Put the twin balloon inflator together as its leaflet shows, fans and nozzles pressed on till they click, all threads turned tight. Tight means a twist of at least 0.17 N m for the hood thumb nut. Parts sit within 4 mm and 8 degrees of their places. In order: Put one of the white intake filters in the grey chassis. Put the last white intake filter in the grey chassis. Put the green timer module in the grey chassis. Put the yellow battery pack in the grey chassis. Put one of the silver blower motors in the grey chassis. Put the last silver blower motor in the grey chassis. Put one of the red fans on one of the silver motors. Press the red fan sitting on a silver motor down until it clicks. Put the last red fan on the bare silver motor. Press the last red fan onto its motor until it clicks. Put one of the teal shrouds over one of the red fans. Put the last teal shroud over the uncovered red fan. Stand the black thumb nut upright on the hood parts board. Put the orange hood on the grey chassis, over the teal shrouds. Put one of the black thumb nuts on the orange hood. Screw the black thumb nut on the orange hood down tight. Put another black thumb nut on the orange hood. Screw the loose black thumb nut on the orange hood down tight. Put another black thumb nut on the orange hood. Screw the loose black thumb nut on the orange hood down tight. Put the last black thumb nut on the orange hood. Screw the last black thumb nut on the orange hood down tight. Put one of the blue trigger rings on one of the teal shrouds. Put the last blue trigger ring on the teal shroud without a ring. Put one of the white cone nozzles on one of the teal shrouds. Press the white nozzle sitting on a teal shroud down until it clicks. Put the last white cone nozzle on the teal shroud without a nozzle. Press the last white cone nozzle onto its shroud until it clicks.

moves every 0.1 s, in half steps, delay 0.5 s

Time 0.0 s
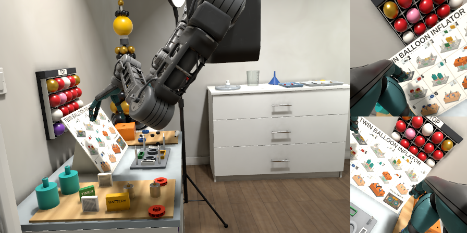C513 R462555595501600500400501503096t515488623i521606624m504606625r487607622e532445642 L431557522500600501600500498096t515512623i521394624m504394625r487393622e484536437

hold
Lm500502500
Li498500500m500519499r500511501
Li496500500m500544485r500542494
Li495500500m502555462r502563467
Lm502541456r503551448
Li498500500m502518469r503523456
Lr501504478
Lm500501494r500500492
Lm500500495r500500496
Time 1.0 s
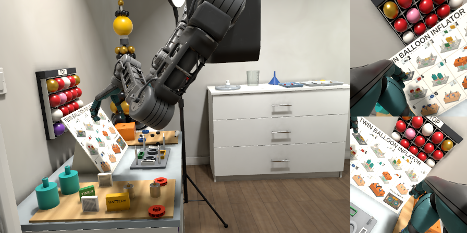C513 R462555595501600500400501503096t515488623i521606624m504606625r487607622e532445642 L431557522500600501600500498086t515512623i518395624m504428617r487423620e484536437

R500496500 L500496500
R500486500e500486500 L500486500e500486500
R500472500e500472500 L500472500e500470500
R499458502e500458500 L500458500e500460500
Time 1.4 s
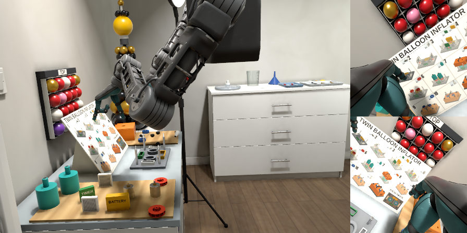C513 R462555595501600500400501503096t515488623i521606624m504606625r487607622e532445642 L431557522500600501600500498071t515512623i516395624m506457579r490460570e484536437

R500450500e502448497 L500450500e499456502
R500450500e502448497 L500448500e498456503
R500456500e501456498 L500454500e499458502
R500458500e500460500 L500460500e500458500
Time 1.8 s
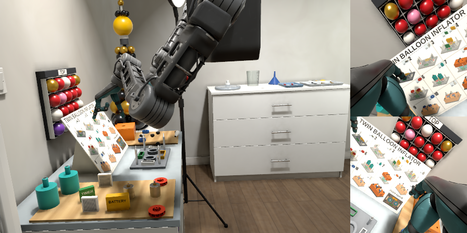C513 R462553595501600500400501503096t515488623i521606624m504606625r487607622e532443642 L431555522500600501600500498072t515512623i515395624m506457574r490460567e484535437

R500458500e499460502 L500460500e500458500
R500456500e500458500 L500458500e500458500
R500458500e500458500 L500458500e500458500
R500460500e500458500 L500458500e500458500
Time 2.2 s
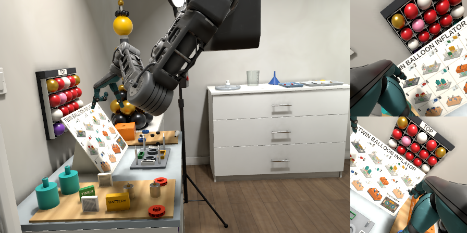C513 R462543595501600500400501503096t515488623i521606624m504606625r487607622e533433641 L431544522500600501600500498072t515512623i515395624m506457574r490460567e484526438

R500462500e499462502 L500460500e500458500
R500460500e499460502 L500460500e500458500
R500462500e499462502 L500462500e501458498
R500470500e497472505 L500472500e504460498
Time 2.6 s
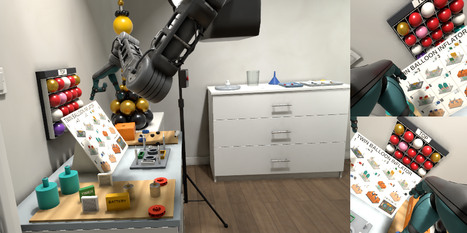C513 R462533595501600500400501503096t515488623i521606624m504606625r487607622e533424641 L431535522500600501600500498072t515512623i515395624m506457574r490460567e484517438

R500484500e500486504 L500486500e504476498
R500496500
hold
hold
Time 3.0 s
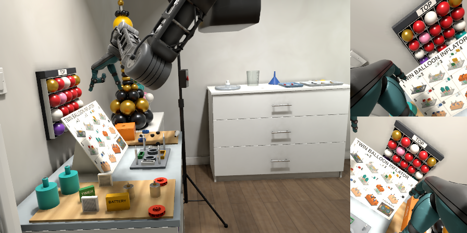C513 R462525595501600500400501503096t515488623i521606624m504606625r487607622e533415641 L431526522500600501600500498072t515512623i515395624m506457574r490460567e484508438

hold
L500498500
B500500498
B500501493
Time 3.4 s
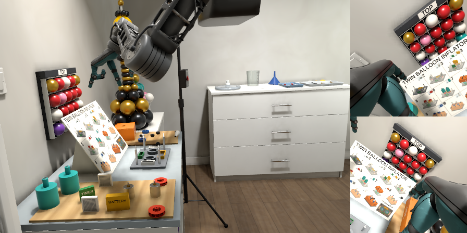C513 R462522595501600500400501503096t515488623i521606624m504606625r487607622e532412642 L431524522500600501600500498072t515512623i515394624m506457574r490460567e484502437

B500502487
B500503480
B500505473
B500506466
B500507460
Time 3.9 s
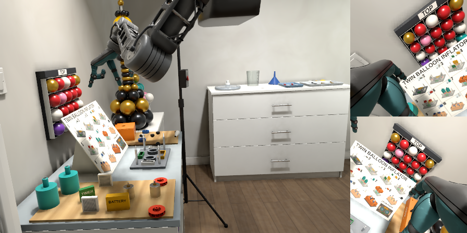C513 R462522595501600500400501503096t515488623i521606624m504606625r487607622e533412642 L431524522500600501600500497072t515512623i515394624m506457574r490460567e484502437

B499508454
B499509448
B499510443
B498512438
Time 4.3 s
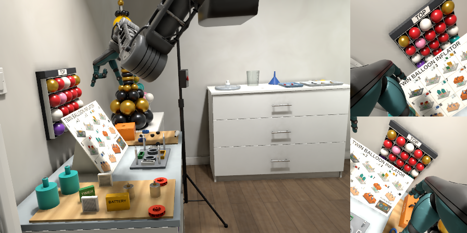C513 R467522598501600500400501509096t515488623i521606624m504606625r487607622e540412641 L433524527500600501600500492072t515512623i515394624m506457574r490460567e480502440

B496513433
B496514429
B495514426
B494515423
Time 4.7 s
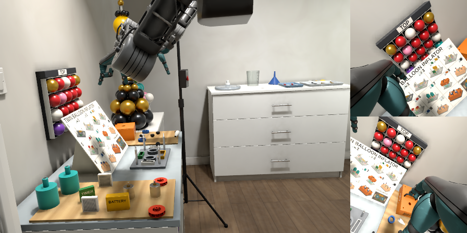C513 R481522605501600500402501522096t515488623i521606624m504606625r487607622e559411637 L437524539500600501598500479072t515512623i515394624m506457574r490460567e473502445

B493516419
B491516417
B490515416
B489515415
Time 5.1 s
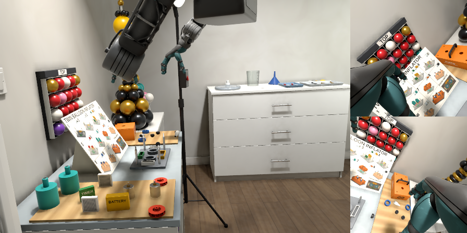C513 R503522609501600500409501541096t515488623i521606624m504606625r487607622e586411626 L447524553500600501592500460072t515512623i515394624m506457574r490460567e464502455

B488515414
B487514414
B486513414
B486512415
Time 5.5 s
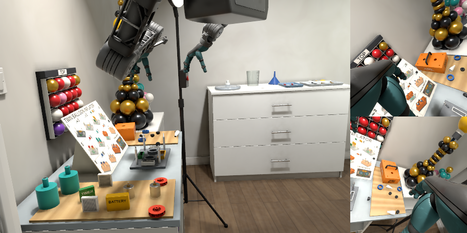C513 R531522609500600500421500561096t515488623i521606624m504606625r487607622e616411605 L464524567500600501580500439072t515512623i515394624m506457574r490460567e457502468

B486511417
B485509420
B485507423
B486506425
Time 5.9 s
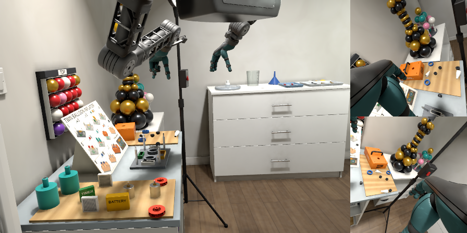C513 R563522600500600499439501579096t515488623i521606624m504606625r487607622e644411575 L487524577500600501562500421072t515512623i515394624m506457574r490460567e455502483

B487506429
B488505433
B489503438
B490502443
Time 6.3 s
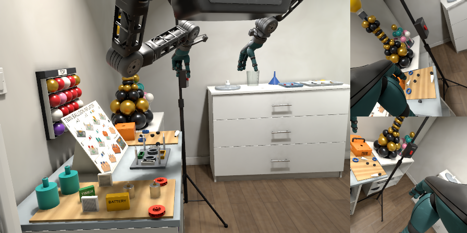C513 R592522584500600500460500592096t515488623i521606624m504606625r487607622e665411540 L513524580500600501540500408072t515512623i515394624m506457574r490460567e459502497

B491502448
B492501454
B493500460
B495500466
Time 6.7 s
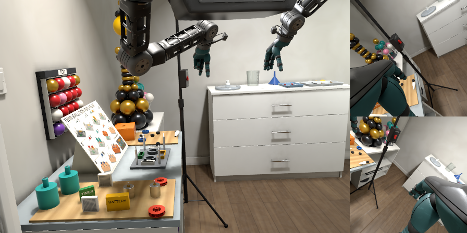C513 R615522564500600499481501598096t515488623i521606624m504606625r487607622e677411506 L537524578501600500520500402072t515512623i515394624m506457574r490460567e467502508

B496501473
B497500479
B498500486
B499500493
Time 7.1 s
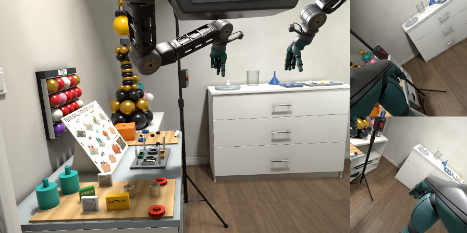C513 R631522548500600499496501600096t515488623i521606624m504606625r487607622e682411481 L556524574501600500504500400072t515512623i515394624m506457574r490460567e475502515

hold
hold
hold
L497502498t500499500i500501500
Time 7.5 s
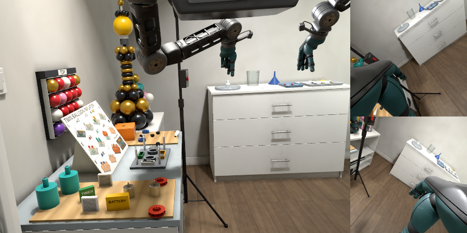C513 R638522538500600499505501600096t515488623i521606624m504606625r487607622e683411467 L565524570501600500496500400072t515512623i515394624m506457574r490460567e480502519

R497500501 L485508486t500488501i500511501
R494502501 L468516472t500488501i500512501
R488504500 L441530451t500485501i500515501
R485504502 L424542433t500487500i500514500
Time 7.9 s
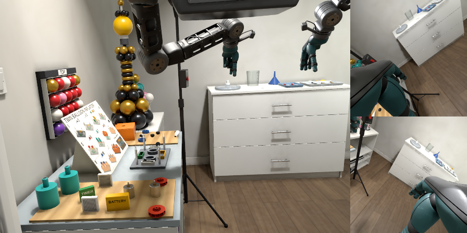C513 R639522537500600499506501600096t515488623i521606624m504606625r487607622e683411465 L567524570501600500494500400072t515512623i515394624m506457574r490460567e481502520

R479506503 L415548422t500487500i500514500
R478508505 L410546421500498500500t500487500i500512500e399502438
R473510504 L409546423t500488500i500512500e398492437
R468510506 L410548421t500490500i500511500e399482436
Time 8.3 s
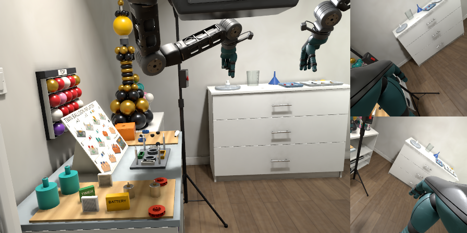C513 R638522537500600499506501600096t515488623i521606624m504606625r487607622e684412465 L564525567501600500494500400057t515503624i516404625m506457574r490460567e477504518

R465510506 L410548421t500491500i500504500e401472432
R462512507 L410548421t500498500i500504500e405460433
R460512507 L410548421499498502500t500497500i499502500e409448435
R458512506500502500500 L410548421t500495499i500506499r500500499e414438441
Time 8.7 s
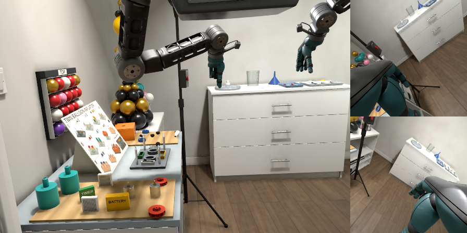C513 R634523538500600499506501600096t515488623i521606624m504606625r487607622e685418466 L546535552501600501495501400033t515487624i516421625m506457574r490460567e457507505

R458514506 L412546422t502478494i503521494m500500498r500500498
R457516508 L412548422t501493499i501507499m500499500r500500499
R454514509 L410546421t500505501i499494501m500500501r500500501
R454514509 L409548423t499512503
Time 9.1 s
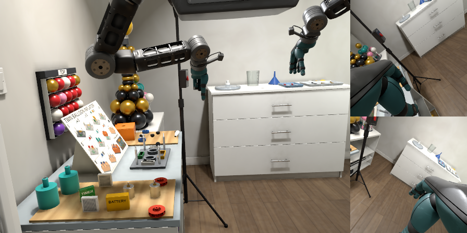C513 R627526539500600499506501600096t515488623i521606624m504606625r487607622e687431466 L527545535501600501495501400018t515476625i516430625m506457574r490460567e435501491

R453516510 L409548423
R454516509 L412548422500498500500
R452514508 L410546421
R454514509 L410546421
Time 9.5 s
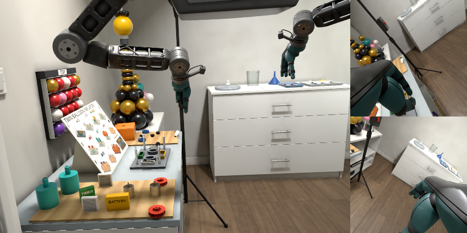C513 R618529541500600499506501600096t515488623i521606624m504606625r487607622e686454463 L508555518500600501496501400000t516463621i517445622m506457573r490460565e418487478

R454514509 L412546422
R455512507 L412548422
R460512507 L412548422497498501500
R462512507 L410546421
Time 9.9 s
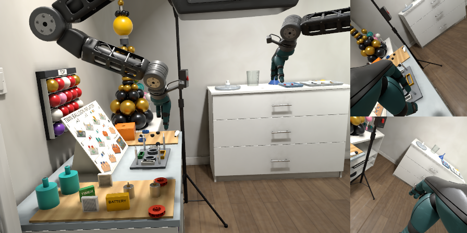C513 R608532543500600499506501600096t515488623i521606624m504606625r487607622e679475463 L489566502500600501497501400014t515474624i516433625m506457574r490460566e408471472

R464512508 L412546422
R466512505 L412546422
R471508505 L411546424
R475508506 L412546422500498500500e510526485
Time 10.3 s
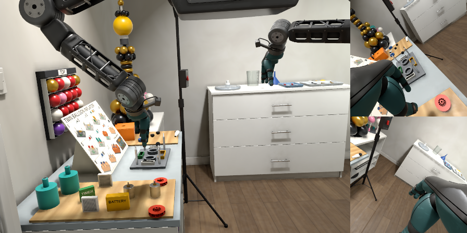C513 R598535544500600500506500600096t515488623i521606624m504606625r487607622e670488466 L470576485500600501497501400015t515475624i516432625m506457574r490460566e405463469

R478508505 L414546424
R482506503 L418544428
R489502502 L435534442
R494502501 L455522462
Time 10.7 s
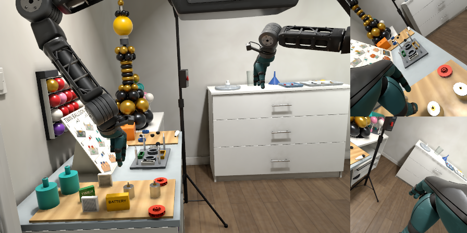C513 R590538546500600500506500600096t515488623i521606624m504606625r487607622e663496468 L450586468500600500498500400015t515475624i516432625m506457574r490460566e405463466

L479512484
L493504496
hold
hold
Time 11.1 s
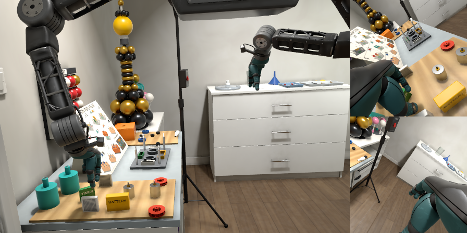C513 R585539547500600500506500600096t515488623i521606624m504606625r487607622e659500470 L432596452501600500499500400015t515475624i516432625m506457574r490460566e408469461

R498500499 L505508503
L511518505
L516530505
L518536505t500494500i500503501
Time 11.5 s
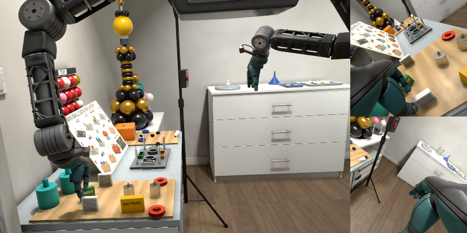C513 R584539547500600500506500600096t515488623i521606624m504606625r487607622e658500471 L426599447500600500499500400015t515475624i516432625m506457574r490460566e409472459

L517532504
L512522500i500504500
L504510500499500502500t500496500i500506500
L500504500t500496500i500506500
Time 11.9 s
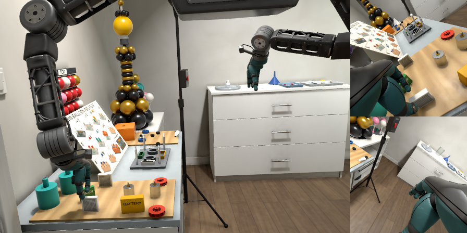C513 R584539547500600500506500600096t515488623i521606624m504606625r487607622e658500471 L427602448500600500499500400015t515475624i516432625m506457574r490460566e410473459

Lt499496500i500506500
Lt499496500i500506500
hold
Lt501494498i501507497m500500499r500500499
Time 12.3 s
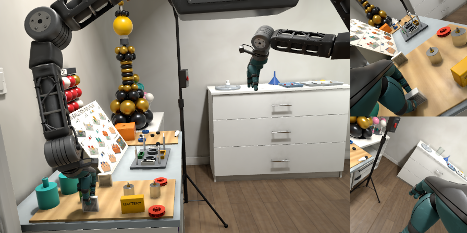C513 R584539547500600500506500600096t515488623i521606624m504606625r487607622e658500471 L430607448500600500499500400008t515469624i516436626m506457574r490460566e413478457

Lt502488495i503513494m500500497r500500497
Lt502482493i503517492
Li503516494m500500497r500500497
Lm500500497r500500497
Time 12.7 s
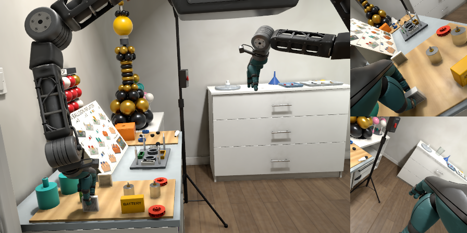C513 R584539547500600500506500600096t515488623i521606624m504606625r487607622e658500471 L430608448499600500499500400002t515466625i516441626m506457574r490460566e413479457

L500496500t502484494m500500497r500500497
L500484500m500500497r500500497
L500466500
L502444504t503485495m500500497r500499497
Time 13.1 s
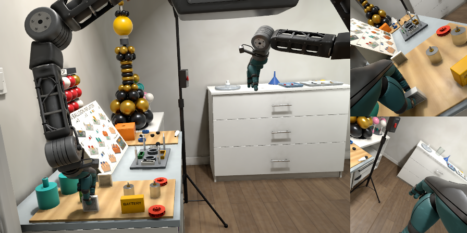C513 R584539547500600500506500600096t515488623i521606624m504606625r487607622e658500471 L430608448499600500499500400000t515465624i516443625m506457572r490460564e413479457

L506430516
L519444548498500503500m500500497r500499498
L533468578496500507500
L547490606496500507500m500499498r500499499
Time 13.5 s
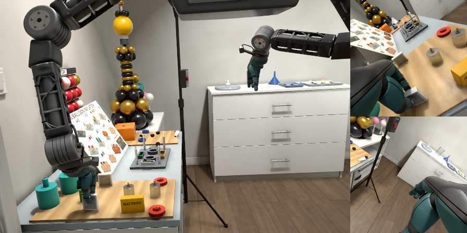C513 R584539547500600500506500600096t515488623i521606624m504606625r487607622e658500471 L430605448499600499499499400000t515464624i517443626m506456568r490460560e412477457

L551500618493500507500
L553502626493502507500
L553502626493502507500t503484494m500499499r499499499
L554504624493500507500
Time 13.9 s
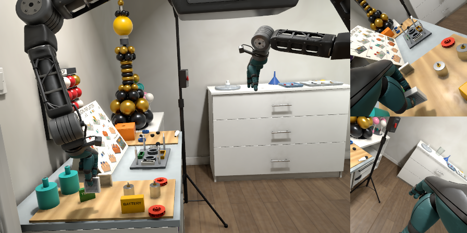C513 R584539547500600500506500600096t515488623i521606624m504606625r487607622e658500471 L433593455497600498499498400000t515464624i517443626m506456565r490459557e407467462

L555504623492500509500e509526530
L555504623492502509500e514534537
L551502625494502510500t504485495
L552502623492500509500
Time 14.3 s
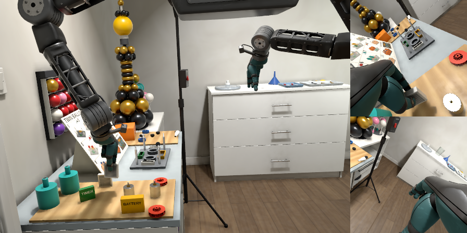C513 R584539547500600500506500600096t515488623i521606624m504606625r487607622e658500471 L443593480492599493498493400000t515464624i518443626m506455564r490458557e405463468

L551506620492500509500
L546512610493502507500
L537520590494502506500
L524528556
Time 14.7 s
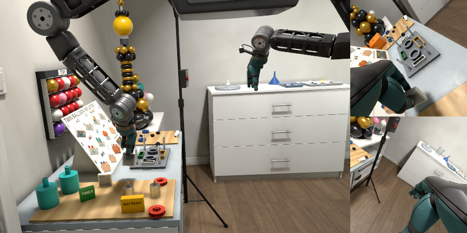C513 R584539547500600500506500600096t515488623i521606624m504606625r487607622e658500471 L455593506486598488498487401000t515464624i517443626m506455563r489457556e407468474

L511528524499500502500
L502518504
hold
hold
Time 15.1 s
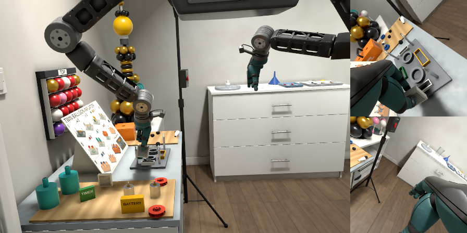C513 R584539547500600500506500600096t515488623i521606624m504606625r487607622e658500471 L465595530480596483499482402001t517464624i517443626m506455563r489457556e414479483

hold
L500500500
L503502502503500499500
L507506504
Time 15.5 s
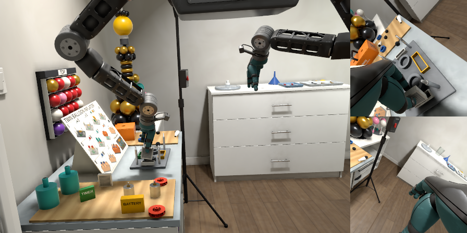C513 R584539547500600500506500600096t515488623i521606624m504606625r487607622e658500471 L467599536479596481499481402001t517464624i517443626m506455563r489457556e419486486

L505508503503500499500
L501508503
L499506502
L501504503
L502504504
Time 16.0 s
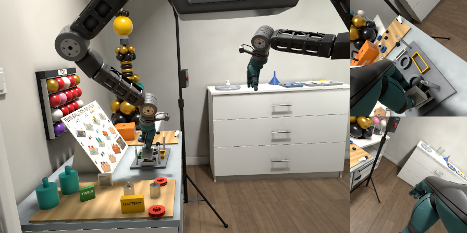C513 R584539547500600500506500600096t515488623i521606624m504606625r487607622e658500471 L468600536479596483499482402001t517464624i517443626m506455563r489457556e419486486

L500504504
L502504501507500500500
L503502495515502498500
L502502489522504495500e496500483
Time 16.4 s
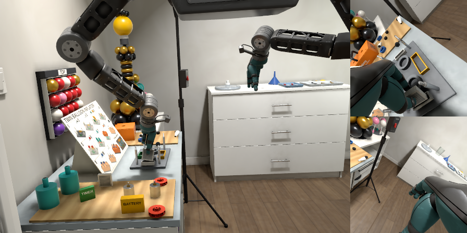C513 R584539547500600500506500600096t515488623i521606624m504606625r487607622e658500471 L468601536479596483499483402001t517464624i517443626m506455563r489457556e420487486

L499502490525504490500
L497502493523502486500
L495504492515502484500
L493504496509502482500
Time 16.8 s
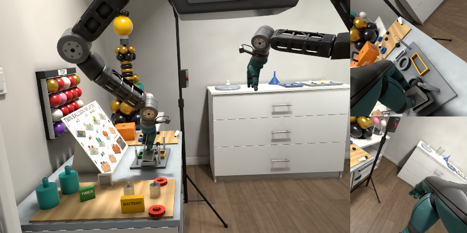C513 R584539547500600500506500600096t515488623i521606624m504606625r487607622e658500471 L468602537479597487499486401000t516464624i518443626m506455563r489457556e420488486

L493504500504500483500
L496506500499500490500
L497508501
L497510501
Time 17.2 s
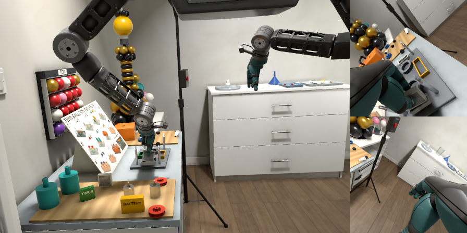C513 R584539547500600500506500600096t515488623i521606624m504606625r487607622e658500471 L468603535487599503496502400000t516464624i518443626m506455563r489457556e419488481

L497510498
hold
hold
L499510497
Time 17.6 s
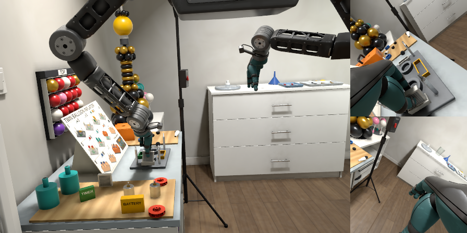C513 R584539547500600500506500600096t515488623i521606624m504606625r487607622e658500471 L467603535496600505496505400000t517464624i517443626m506455563r489457556e418486479

L499516497t505476490i504525488
L500520496t506468484i506533481
L502522494t506467483
L499522494
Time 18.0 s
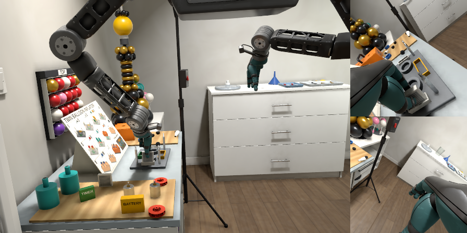C513 R584539547500600500506500600096t515488623i521606624m504606625r487607622e658500471 L467604535496600505496505400000t517464624i517443626m506455563r489457556e418486479

L499520494
Lt503467483i507533481
hold
hold
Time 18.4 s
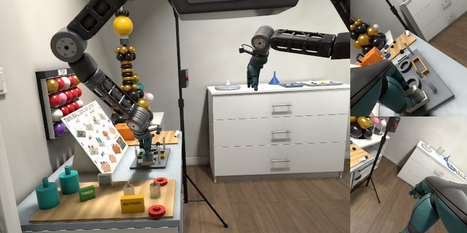C513 R584539547500600500506500600096t515488623i521606624m504606625r487607622e658500471 L467606535496600505496505400000t517464624i516443625m506455563r489457556e418487479

L499506497t502483494i503518493
L498496499500500500500t501500500i500501500
L498496499t501502500i500498500
L499496502t500504500i499496500
L499482502t500505500i500495499m500500502r500501502
L498466499t499502500i500498500m500499503r500502504
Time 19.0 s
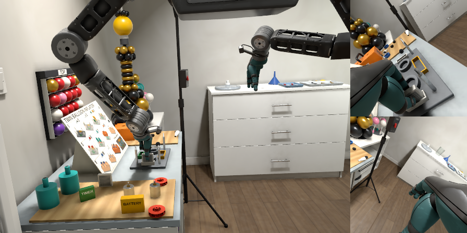C513 R584539547500600500506500600096t515488623i521606624m504606625r487607622e658500471 L467607535496600505496505400000t516463623i516443625m506455563r489457556e419488479

L490450489t499506500i499493500m500502506r500501505
L480442475500498500500i499495500m500501504r501501506
L457456449498498499500t499504501m500502506r501501506e463440488
L435480423497496498500i500498500m500501505e466440483
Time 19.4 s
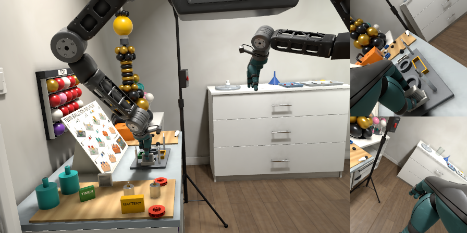C513 R584539547500600500506500600096t515488623i521606624m504606625r487607622e658500471 L467606535497600506496505400004t516466624i516441625m506455563r489457556e419488478

L420496406497494498500e472444480
L417502400497494498500m500500502
L412504399497496498500m500499502r500500501
L412504399497496498500
